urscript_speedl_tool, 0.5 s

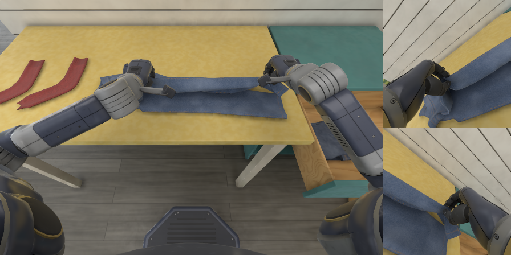R 258 418 452, 1 93 36, 0 -36 93, 0, tips 15 46 121, 20 59 125, 4 58 125, -12 53 121, -28 55 109. L -138 417 437, 0 90 43, -1 43 -90, 0, tips 15 -49 120, 23 -60 126, 4 -56 125, -13 -51 122, -28 -53 109. Base. Head 0 58. Camera 1313, 0 85 53, 100 0 0

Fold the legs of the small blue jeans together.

speedl(in_tool([0.004, -0.010, 0.024, -0.13, 0.01, 0.00]), a=5) # right
rq_move(255) # right
set_thumb([0.000, 0.000, 0.000]) # right
set_index([0.000, 0.000, 0.000]) # right
set_middle([0.000, 0.000, 0.000]) # right
set_ring([0.000, 0.000, 0.000]) # right
set_little([0.000, 0.000, 0.000]) # right
speedl(in_tool([-0.004, 0.065, 0.041, 0.12, 0.00, 0.00]), a=5) # left
rq_move(255) # left
set_thumb([0.000, 0.000, 0.000]) # left
set_index([0.000, 0.000, 0.000]) # left
set_middle([0.000, 0.000, 0.000]) # left
set_ring([0.000, 0.000, 0.000]) # left
set_little([0.000, 0.000, 0.000]) # left
set_base([0.000, 0.000, 0.000])
set_head([0.00, 0.00])
